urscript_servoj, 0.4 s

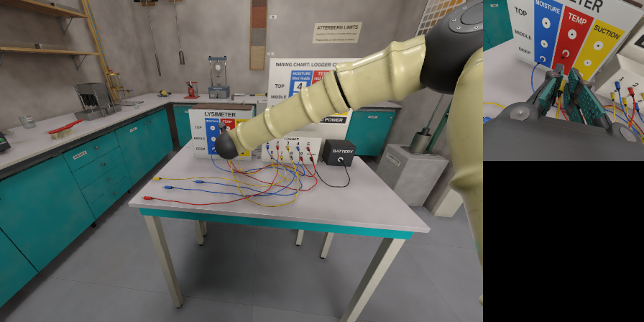R joints 135 8 50 104 46 49 115, 860 141 1010, 91 17 -38, 18 -98 0, 12. Torso joints 442. Base. Camera 140 10 1318, 88 9 -47, 10 -99 0
servoj([2.3508, 0.1440, 0.8673, 1.8174, 0.8098, 0.8632, 2.0008])
rq_move(228)
set_torso([0.442])
set_base([0.000, 0.000, 0.0000])

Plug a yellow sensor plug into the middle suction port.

servoj([2.3094, 0.1090, 0.8148, 1.7049, 0.8941, 0.9472, 1.9931])
rq_move(255)
set_base([0.000, 0.000, 0.0003])
